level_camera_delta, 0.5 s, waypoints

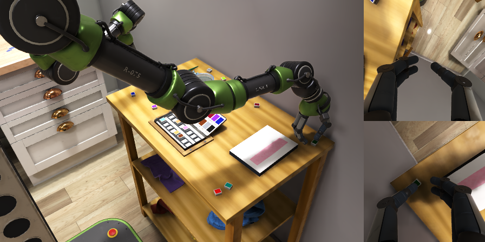R 359 736 761, 2 99 -16, -99 0 -14, 26, tips 0 -23 146, 12 20 147, -12 20 147. L -276 704 1237, -1 100 0, -85 -1 53, 25, tips 0 22 145, 12 -20 146, -12 -20 146. Base. Camera 771, -4 65 76, 100 6 0

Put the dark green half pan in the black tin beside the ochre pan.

R515503505518498502499t500501499i500500500m500500500 L500500500t500500500i500500500m500500500 B500500500
